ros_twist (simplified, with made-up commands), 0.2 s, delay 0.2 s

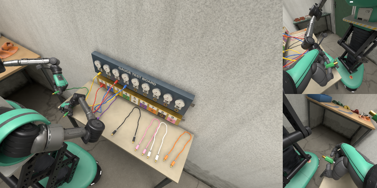R 286 50 -5, -33 -5 -94, -18 98 1, 15, tips 18 26 107, 17 68 108, 6 43 74, -10 40 66, -21 39 59. L 334 126 146, -45 9 -89, 19 98 1, 2, tips 15 -35 105, 18 -60 108, 6 -45 62, -10 -43 56, -22 -42 51. Base. Camera 48 -645 967, 58 26 -77, 50 -86 8

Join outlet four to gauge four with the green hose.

right_twist: {linear: {x: 0.000, y: 0.000, z: 0.000}, angular: {x: 0.00, y: 0.00, z: 0.00}}
right_gripper: {position: 0.006}
right_thumb: {thumb_x: 0.001, thumb_y: 0.035, thumb_z: -0.001}
right_index: {index_x: 0.005, index_y: -0.045, index_z: 0.001}
right_middle: {middle_x: 0.000, middle_y: 0.000, middle_z: 0.000}
right_ring: {ring_x: 0.000, ring_y: 0.000, ring_z: 0.000}
right_little: {little_x: 0.000, little_y: 0.000, little_z: 0.000}
left_twist: {linear: {x: 0.000, y: 0.000, z: 0.000}, angular: {x: 0.00, y: 0.00, z: 0.00}}
left_gripper: {position: 0.000}
left_thumb: {thumb_x: 0.000, thumb_y: 0.000, thumb_z: 0.000}
left_index: {index_x: 0.000, index_y: 0.000, index_z: 0.000}
left_middle: {middle_x: 0.000, middle_y: 0.000, middle_z: 0.000}
left_ring: {ring_x: 0.000, ring_y: 0.000, ring_z: 0.000}
left_little: {little_x: 0.000, little_y: 0.000, little_z: 0.000}
cmd_vel: {linear: {x: 0.000, y: 0.000}, angular: {z: 0.00}}
